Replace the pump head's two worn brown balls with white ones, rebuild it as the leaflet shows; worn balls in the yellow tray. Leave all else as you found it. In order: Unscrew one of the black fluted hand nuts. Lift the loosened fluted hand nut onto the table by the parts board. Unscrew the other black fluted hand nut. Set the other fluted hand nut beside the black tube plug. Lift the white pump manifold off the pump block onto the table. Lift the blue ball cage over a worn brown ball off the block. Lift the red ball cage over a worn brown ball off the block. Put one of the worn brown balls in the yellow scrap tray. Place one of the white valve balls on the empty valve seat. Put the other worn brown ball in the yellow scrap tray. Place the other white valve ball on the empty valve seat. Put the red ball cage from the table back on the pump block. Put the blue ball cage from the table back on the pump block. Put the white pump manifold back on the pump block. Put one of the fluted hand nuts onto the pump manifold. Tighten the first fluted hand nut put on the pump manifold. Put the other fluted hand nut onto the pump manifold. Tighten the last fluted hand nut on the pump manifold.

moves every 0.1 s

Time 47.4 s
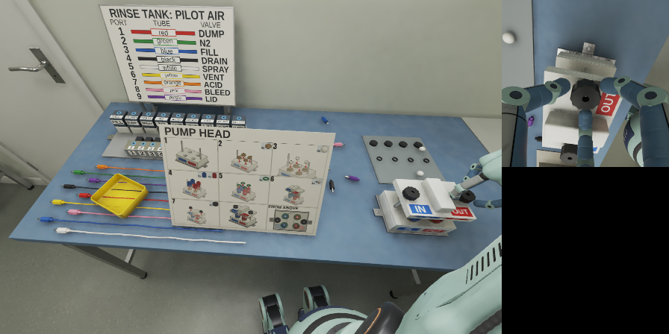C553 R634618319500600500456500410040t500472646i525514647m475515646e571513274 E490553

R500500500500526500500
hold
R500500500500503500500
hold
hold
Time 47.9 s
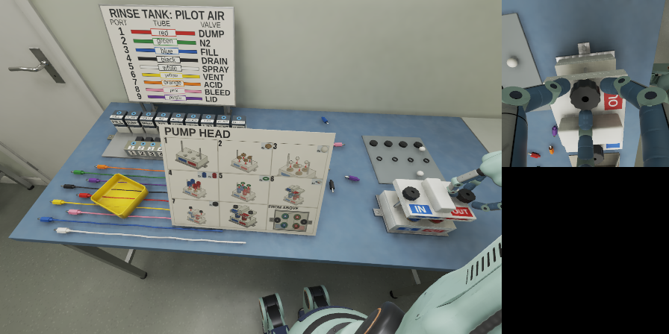C553 R634618318500600500436500423040t500472646i524514647m475515646e571513274 E490553

Rt500504501i495498500m503498501
hold
Rt500504500i495498500m504498500
Rt500506500i495497500m505497500
Rt500501500i500499500m505497500
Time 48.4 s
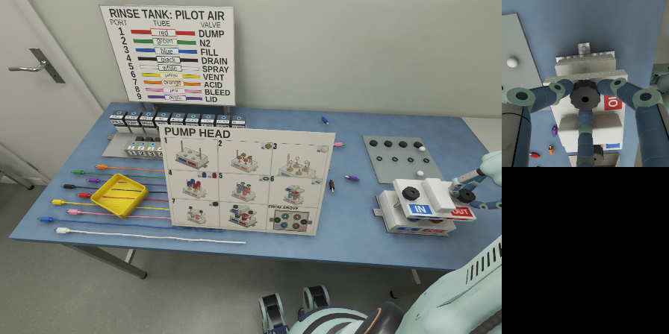C553 R634618318500600500436500423033t500476647i521512647m479513647e571513274 E490553

Rm502499500
Rt500505497i493496497m505497497
Rt500510496i488493495m509495495
R500501500500493500500i488493495m509494495
R500500500500481500500
R500500500500468500500m509495496
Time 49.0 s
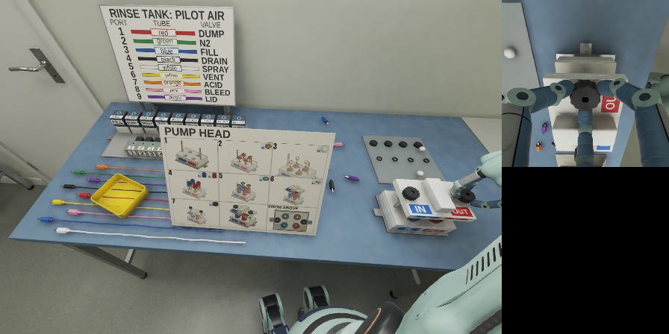C553 R634618318500600500452500412030t500477647i520512647m480511646e571513274 E490553

R500500500500455500500
R499499500500449500500i489493495m510495496
R499499500500447499500t500510496i488492494m511494495
R500499500500446499500t500511495i486491493m513493494
R500499500500446500500
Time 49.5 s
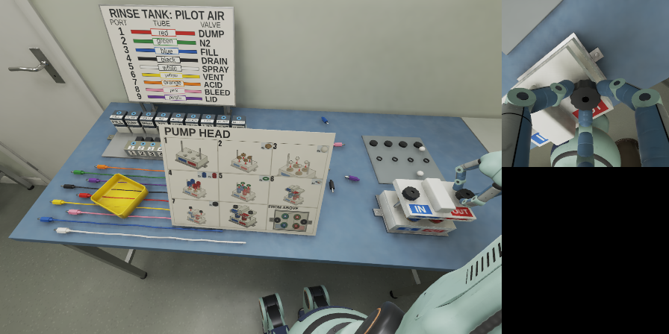C553 R634618318501600500545500411030t500477646i520512647m480512646e571513274 E490553

R500499500500445500500i486490493
R500499500500446500500t500511496
R499499500500446500500
R500499500500446500500
R500499500500446500500
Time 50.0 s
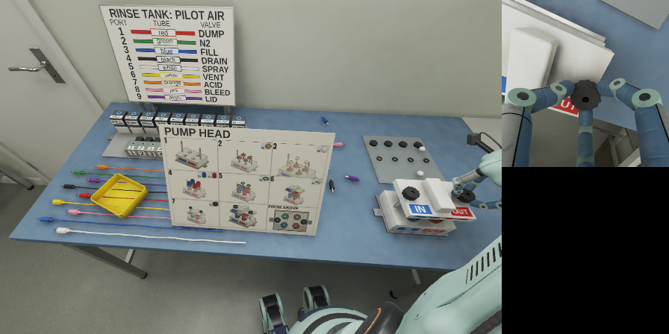C553 R634617318500600500600500492029t500477647i520512647m480512646e571513274 E490553

R500499500500446500500
R500499500500446500500
R499498500500446500500
R499498500500445500500
R500499500500446500500
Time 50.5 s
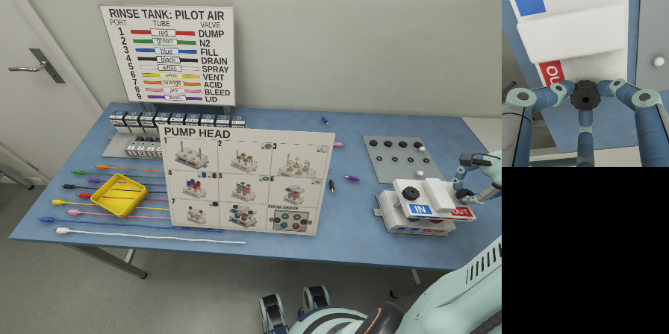C553 R634617318500600500567500574029t500478647i519512647m480512646e571513274 E490553

R500498500500446500500
R499498500500446499500
R499498500500446499500
R499498500500446500500
R500498500500446500500
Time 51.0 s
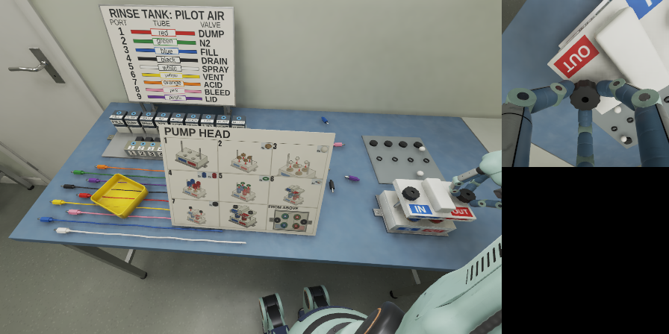C553 R634617318500600500463500593029t500477647i519512647m480511646e571513274 E490553

R500498500500445500500
R499498500500446500500
R500500500500446500500
R500500500500446499500
R500500500500446499500
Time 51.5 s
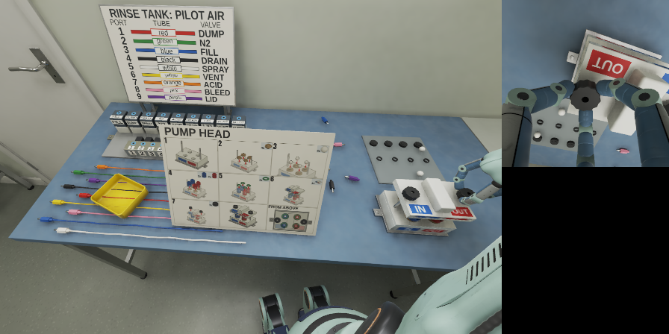C553 R634617319500600500401500517029t500477647i520511647m481512646e571513274 E490553

R499500500500452500500
R500500500500461500500
R500500500500474500500
hold
R500500500500498500500t500510496i488493494m511494495
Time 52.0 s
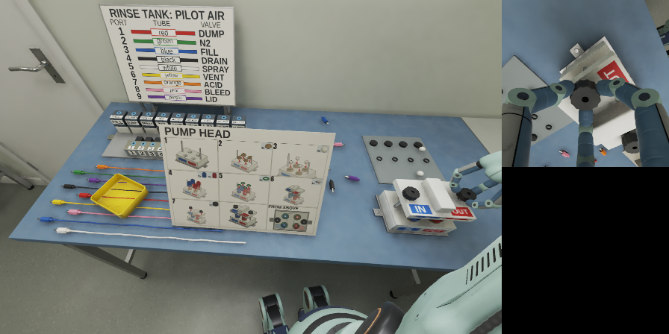C553 R634617319500600500405500468029t500477647i520511647m481512646e571513274 E490553

Rt500508497i490494495m509495496
hold
R500496500i489494495
R500490500m508494496
R504485502500506500500
R513483506500518500500
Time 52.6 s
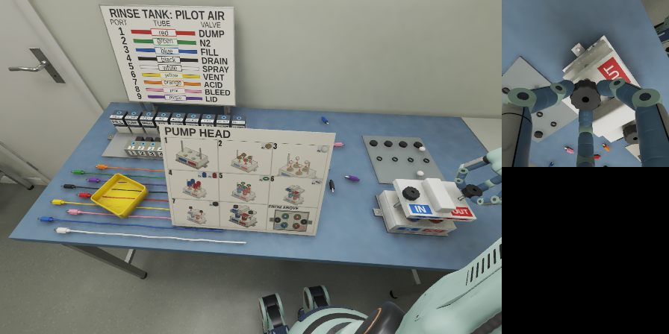C553 R636612319500600500403500474030t500477647i520512647m480512646e570513273 E490553

R523489512500531500500
R531502516500541500500
R535513518500546500500t500510496i487492494m511493495
R535519518500547500500i486491493m512493494
R535523517500547500500t500511495i485491493m513492494
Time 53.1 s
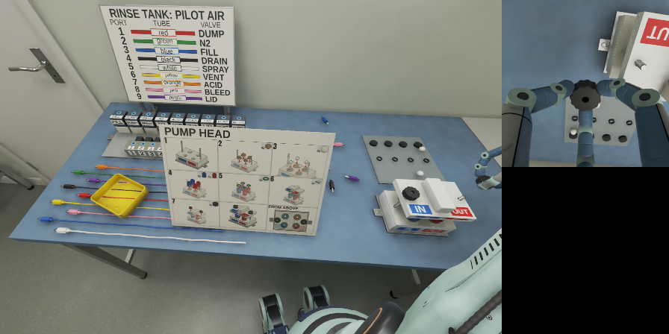C553 R653616328500600499414500552029t500477647i520512647m481512646e583521281 E490553

R535527517500547500500
R535531518501547500500
R534534518501547499500
R532537517500543499500
R528540515500538499500
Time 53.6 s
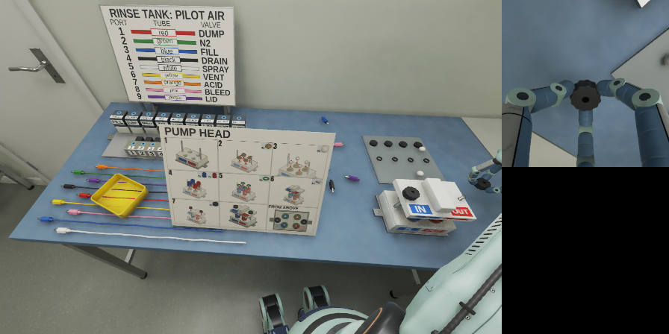C553 R671635338499600499482501598029t500477646i520512647m481512646e602540291 E490553

R520536511501527499500
R510528506501514499500
R503520502501506499500
R501512500t500509496i487492494m511494495
R500506500500500500500t500508497i489493495m508495496
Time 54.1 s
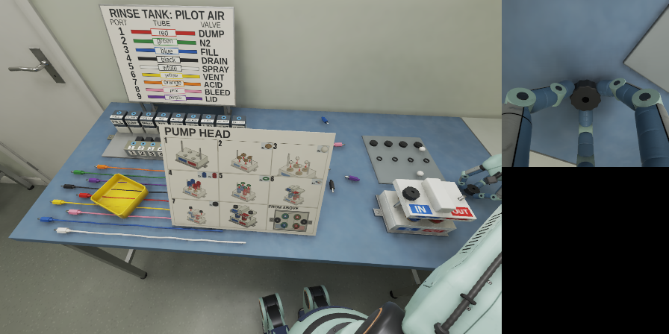C553 R675646340500600500502500600029t500477646i520512647m481512646e608550294 E490553

hold
hold
hold
Rt500504499i494497498m504497499
Rt500501500i499500500m500500501
Rt500498500i502501500m498501500
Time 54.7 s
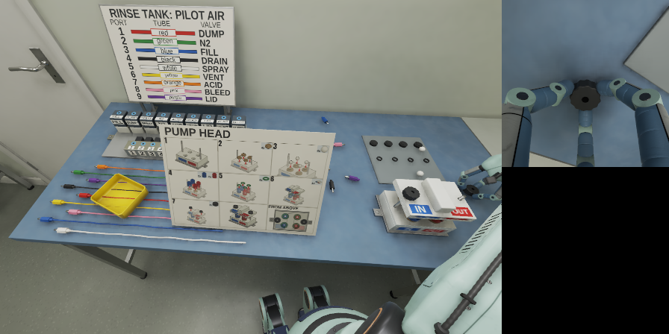C553 R675647340500600500502500600031t500476647i520512647m479512647e608550294 E490553

Rt500496500i504502500m497502500
Rt500494499i506503499m495503499
hold
Rt500497500
Ri501500500
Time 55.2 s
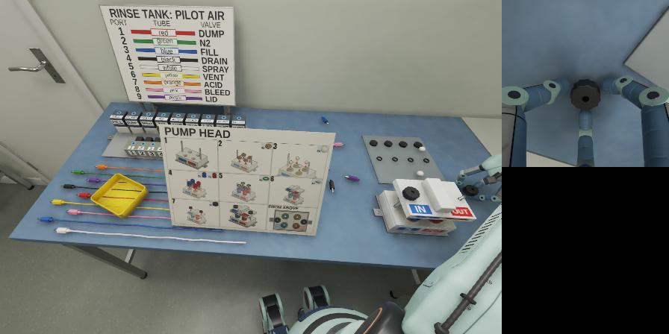C553 R675647340500600500502500600044t500470646i526515646m475515646e608550294 E490553

R500494500
R499483500500501500500
R491471497500506500500
R479462494500513500500
R467460492500520500500
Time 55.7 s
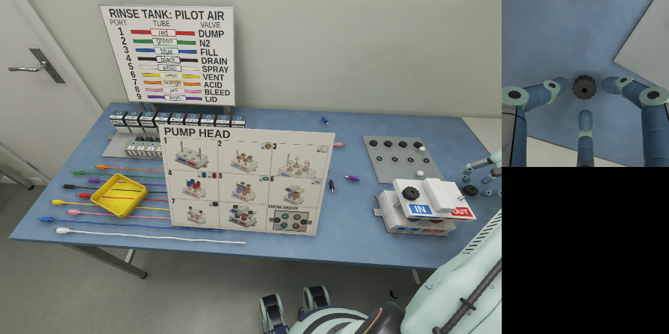C553 R672638339500600500508500600044t500470647i526515646m474515646e602542292 E490553

R460462490500525500500
R456466489500528501500
R454468488500530501500
R452471488499531501500
R451473487499531501500
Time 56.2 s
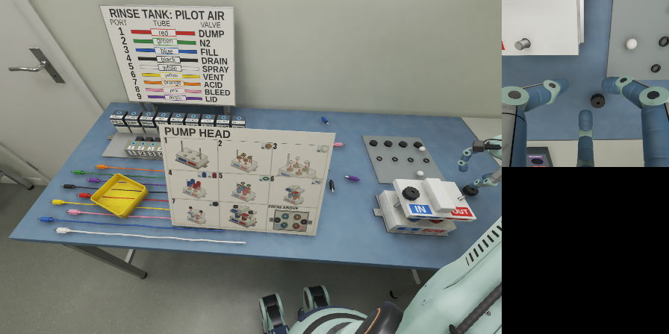C553 R647617333501600501560499580044t500470647i526515646m474515646e582521283 E490553

R451476487500532501500
R449478487500533501500
R448480487499533502500
R447483487499534502500
R447489487500534501500
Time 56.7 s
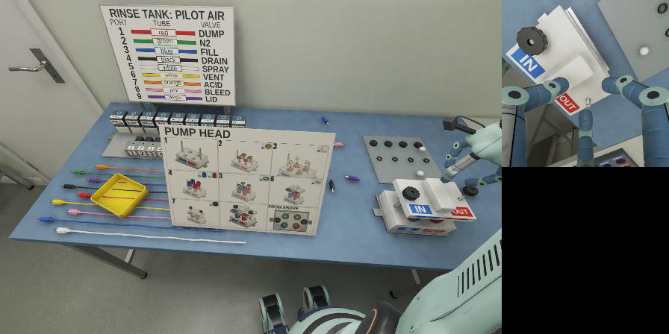C553 R620605325501600500595499531044t500470647i526515646m474515646e560509269 E490553

R449497487500533501500
R459505489500527502500
R475512494500516501500
R489513498499508501500
R496510500
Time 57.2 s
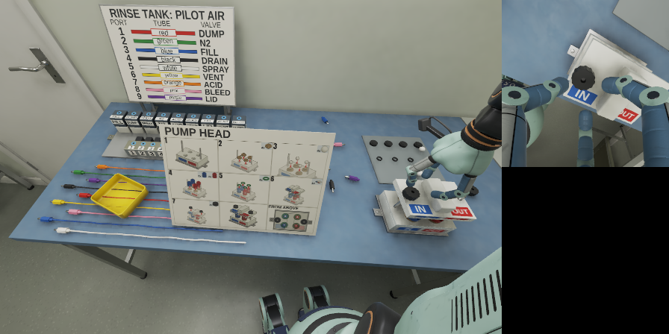C553 R602608321501600500600499491044t500470647i526515646m474515646e550506260 E490553

R499505500
hold
hold
R500507500
R500514500501500500500
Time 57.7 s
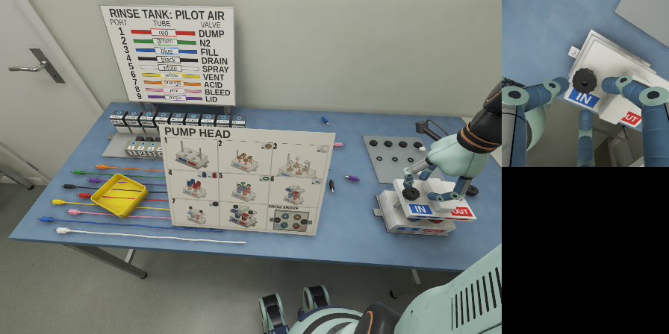C553 R601610321500600500600500491044t500470647i526515646m474515646e551506262 E490553

R500516501
R500515500
R500513500
R500509500
R500504500
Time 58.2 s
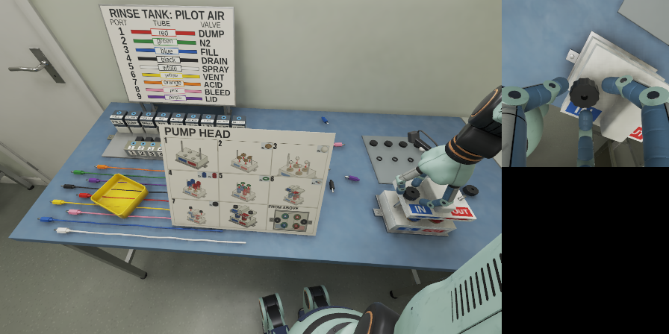C553 R601618321500600500600500490044t500470647i526515646m474515646e553507264 E490553

hold
hold
Rt500505500i496498500m503498500
hold
Rt500505500m503498501
Rt500505500i496498500m503498500
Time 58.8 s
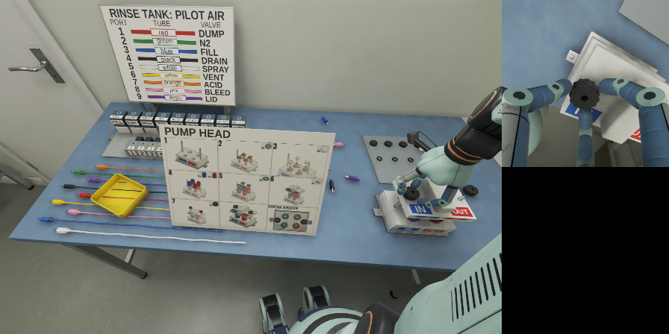C553 R601618321500600501600500491036t500474647i522513646m477514646e553507264 E490553

Rt500501500i496498500m503498500
Ri496498500m504497500
Rt500499499i501500500m504498500
Rt500503499i499499500m501500500
Rt500511496i489494495m510495495
Rt500518493i480489490m517490490
Rt500515494i483490491m515491492
Rt500516493i482489490m517490491
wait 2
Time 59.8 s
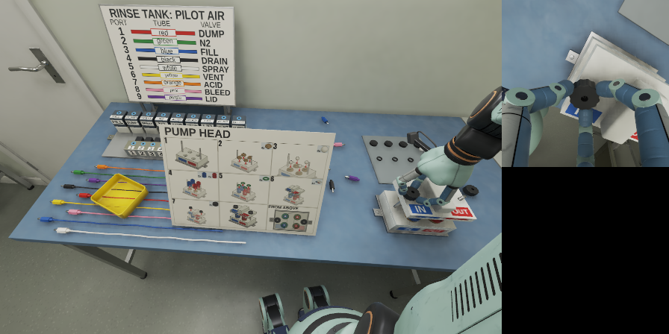C553 R601618321500600501600500490029t500477646i519511646m480512646e553507264 E490553

R500499500500489500500t500516493i482488490m518489490
R500499500500476500500
R500499500500463500500t500517493i481487489m519488490
R500499500500454500500t500518492m519488489
R500499499500451500500t500519492i479486488m521487488
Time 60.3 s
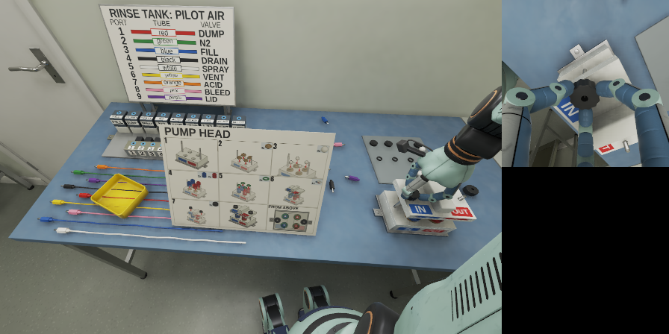C553 R601618321500600500587500549029t500477646i519511646m481512646e553507264 E490553

R500499499500450499500t500521490i476485485m523486486
R500499499500450499500i475485484m524485485
R500499499500450500500
R501499499500450500500i475484484
R501499499500450500500
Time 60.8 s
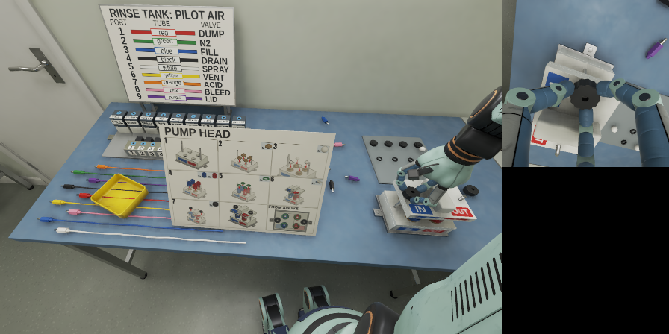C553 R601618320500600500512500599029t500477646i519511646m481512646e553507264 E490553

R500499499501450499500
R501499499501450499500
R501499499500450500500
R501499499500450500500
R501499499500450499500
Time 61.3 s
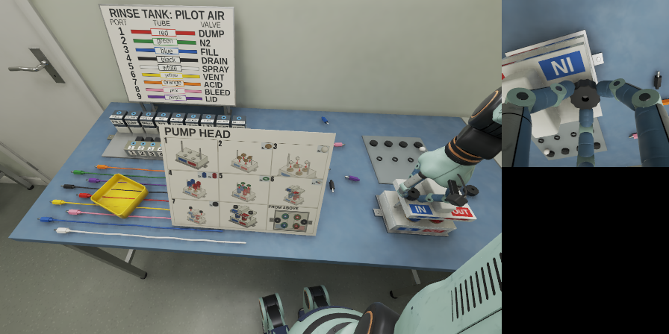C553 R601618320499600500427499568029t500478646i519512646m481512646e553507264 E490553

R501499499500450499500
R501499499500450499500
R501499499501450500500
R501499499501450500500
R501499500500452499500
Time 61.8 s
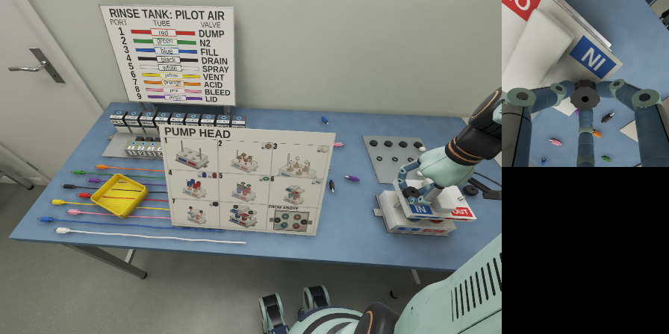C553 R601618320499600500402500481029t500478646i518512646m481512646e553507264 E490553

R501499500500459499500
R501499500500469500500
R501499500501483500500
hold
hold
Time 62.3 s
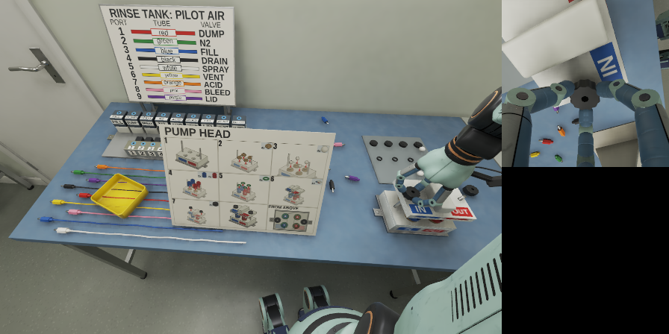C553 R601618320500600501416500445029t500478646i518512646m481512646e553507264 E490553

hold
Rt500510496i487491494m513491494
Rt500499500i499500500m501500500
Rt500498500i502501500m498501500
R501500500t500496500i503502500m497502500
hold
Ri502501500
hold
Ri502500500
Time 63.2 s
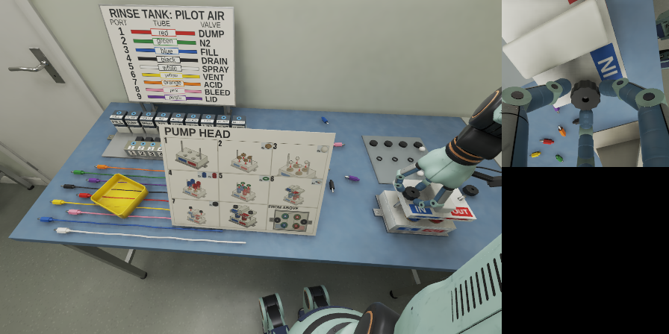C553 R601618320500600501416500446037t500473646i522514646m477514646e553507264 E490553

R500500500499506500500t500499500i502500500m499500500
R500500500499518500500i502500500
R500500500500532500500
R500500500500545500500i501500500m499500500
R500500500500551501500
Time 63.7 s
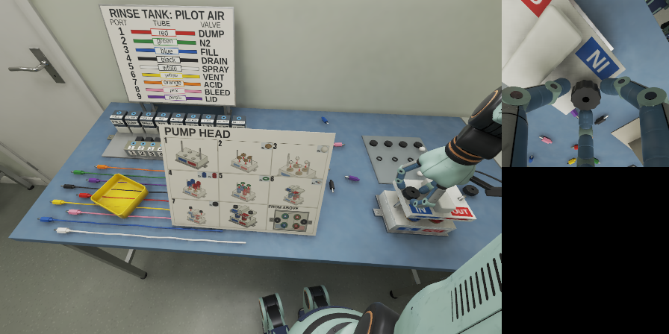C553 R601618320500600500401500488040t500472646i524514646m476514647e553507264 E490553

R500500500500553501500
R500500500500553500500
R499500500500554500500
R499500500500554501500
R500500500499554501500
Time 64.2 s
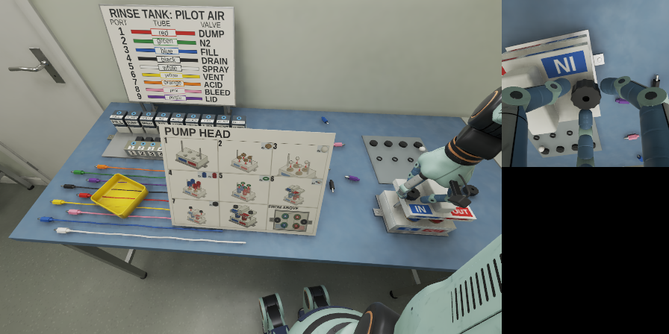C553 R601618320500600501436499577040t500472646i524514646m476514647e553507264 E490553

R500500500499553501500
R500500500500553500500
R500500500500554500500
R500500500500553501500
R500500500500553501500
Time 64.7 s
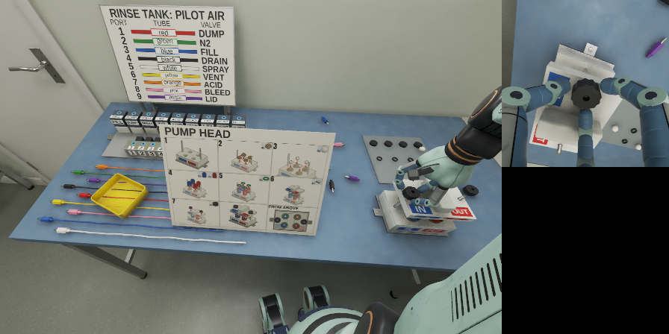C553 R601618320500600500531500595040t500472646i524514646m476514647e553507264 E490553

R500500500500554500500
R500500500500554500500
R500500500500554501500
R500500500500554501500
R500500500500553501500
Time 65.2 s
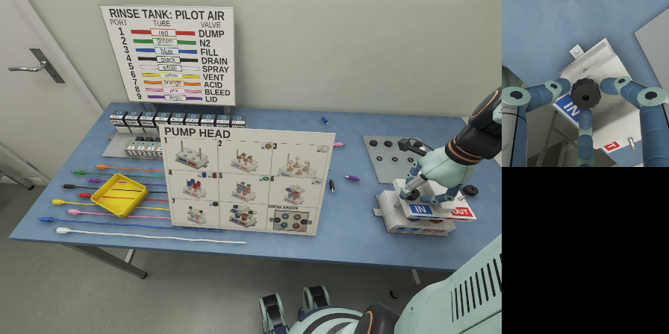C553 R601618320500600501597500524040t500472646i524514646m476514646e553507264 E490553

R500500500500553500500
R500500500499553500500
R500500500500553501500
R500500500500554500500
R500500500500554500500
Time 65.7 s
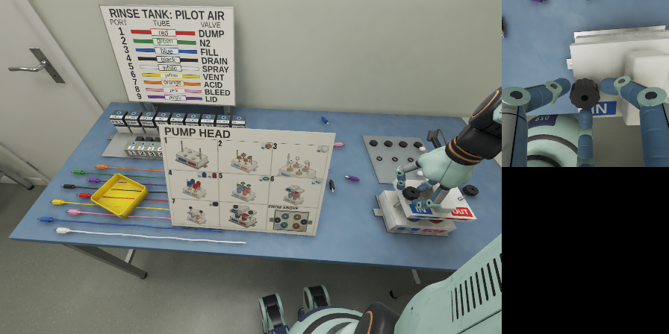C553 R601618320500600500573500431040t500472646i524514646m476514646e553507264 E490553

R500500500500554500500
R500500500500554501500
R500500500500554501500
R500500500499548500500
R500500500499539500500
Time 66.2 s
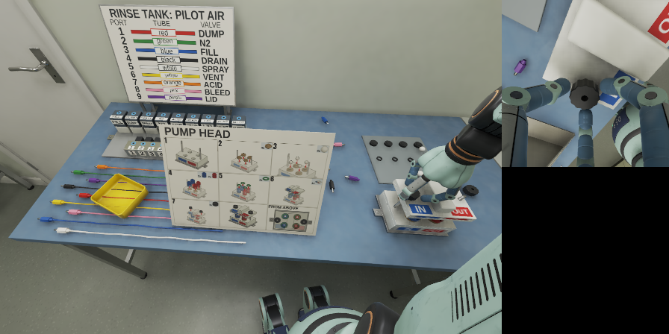C553 R601617320500600500483500401040t500472646i524514646m476514646e553507264 E490553

R500500500500524500500
R500500500500511500500
hold
hold
Rt500504500i496498500m504497500
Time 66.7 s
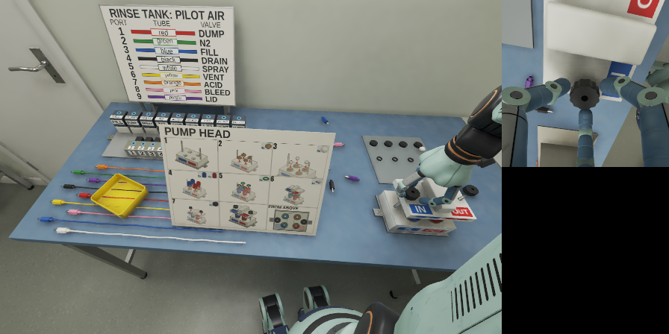C553 R601618320500600500461500408040t500472646i524514646m476514646e553507264 E490553

hold
Rt500504500i496498500
Rt500499500i496498500m504498500
Rt500499500i496498500m500501500
Rt500504499i496497498m505497498
Rt500509497i491495495m510494495
Ri491495495
R500500500500498500500
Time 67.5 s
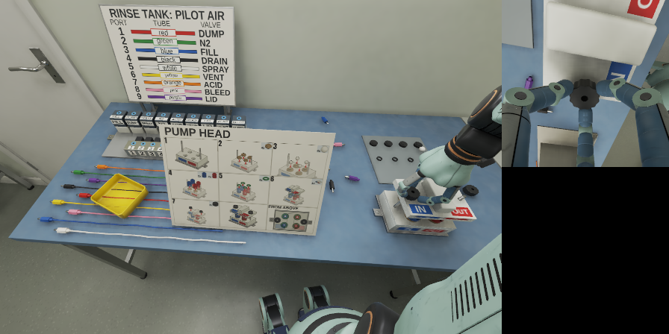C553 R601618320500600500462500408031t500476646i519511646m480512646e553507264 E490553

R500500500500488500500
R500500500500475500500
R500500500500461500500
R500500500501451500500
R500499500501447500500t500508497i492494496m511496496
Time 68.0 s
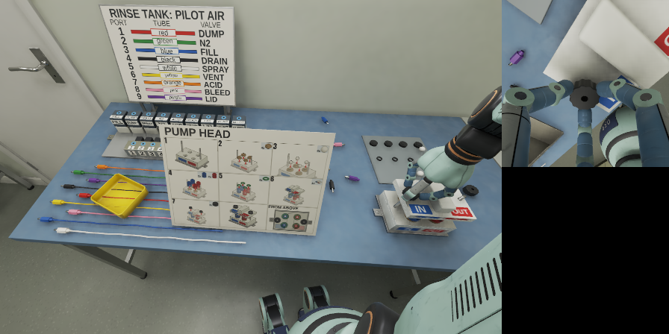C553 R601618320500600500516500401030t500476646i519512646m479511646e553507264 E490553

R500499500500447499500t500509497i490493496m512495495
R500500500500447499500t500510496i489492494m514495494
R500500500500447500500m514494494
R500500499500446500500t500510496i488491494
R500499499500446500500i488492494
